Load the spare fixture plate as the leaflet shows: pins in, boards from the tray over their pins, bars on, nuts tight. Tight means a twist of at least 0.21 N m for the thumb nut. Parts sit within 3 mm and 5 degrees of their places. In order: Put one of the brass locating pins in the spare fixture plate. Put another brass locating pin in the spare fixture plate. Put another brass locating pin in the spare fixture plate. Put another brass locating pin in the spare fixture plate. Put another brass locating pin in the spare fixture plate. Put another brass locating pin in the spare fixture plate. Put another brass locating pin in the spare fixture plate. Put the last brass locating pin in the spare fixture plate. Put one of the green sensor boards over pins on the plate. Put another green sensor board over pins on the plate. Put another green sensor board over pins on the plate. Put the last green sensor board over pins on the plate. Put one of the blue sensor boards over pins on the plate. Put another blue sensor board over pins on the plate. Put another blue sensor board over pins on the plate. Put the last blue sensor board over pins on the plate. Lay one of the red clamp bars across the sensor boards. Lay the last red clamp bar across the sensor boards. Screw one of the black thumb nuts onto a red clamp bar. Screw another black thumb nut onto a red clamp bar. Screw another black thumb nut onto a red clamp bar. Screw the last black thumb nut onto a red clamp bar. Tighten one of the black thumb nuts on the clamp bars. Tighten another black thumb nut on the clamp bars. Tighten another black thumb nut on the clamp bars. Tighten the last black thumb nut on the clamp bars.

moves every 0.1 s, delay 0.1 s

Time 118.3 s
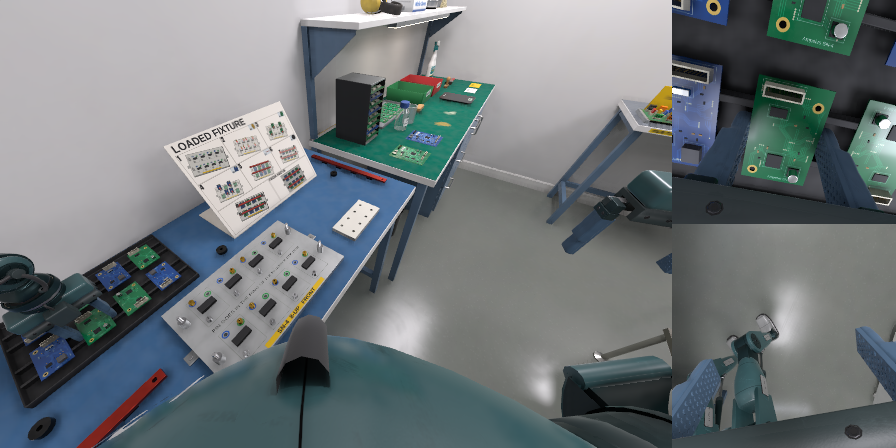C546 R607569305500600500596500472110e637540241 L367632302500600500556500583052e368541236

L501498501500500500490
L505490500500500500490
L513481499500500500490
L531478497
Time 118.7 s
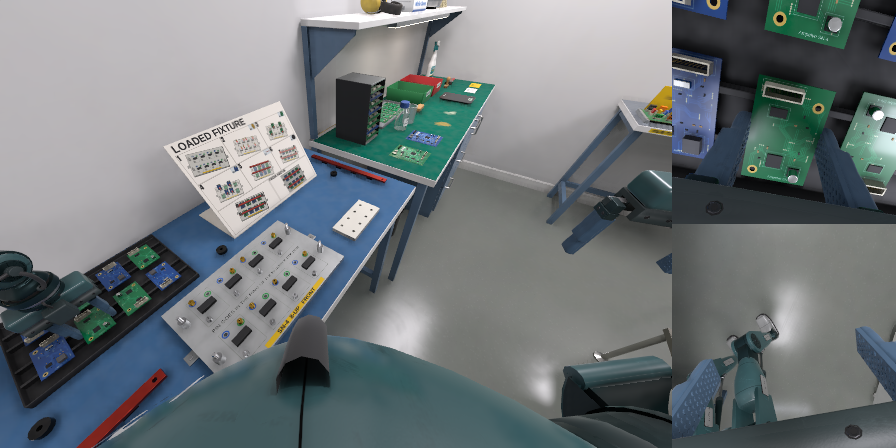C546 R607569305500600500596500472110e637540241 L368629302500600500556500583051e368541235

L549478496
L557480495
L560483495500499500500
L561486496
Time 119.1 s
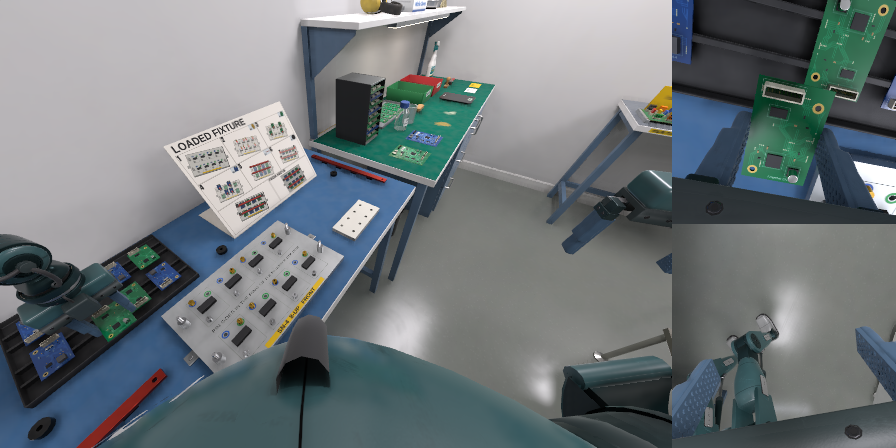C546 R607569305500600500596500472110e637540241 L386621301500600500556500583051e368540232

L561488496
L562490495e502497533
L562492495e505495541
L562495495e510497548
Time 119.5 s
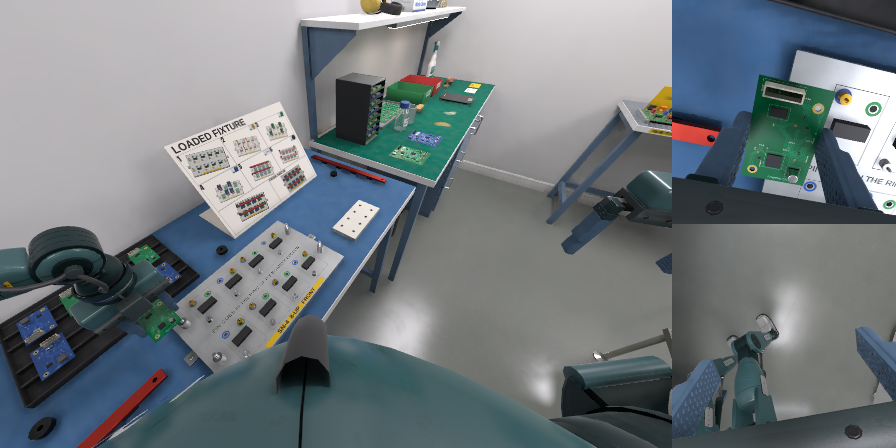C546 R607569305500600500596500472110e637540241 L417615298499600500556500583051e368540242

L562499495e516500555
L561506496
L556514496
L539520497
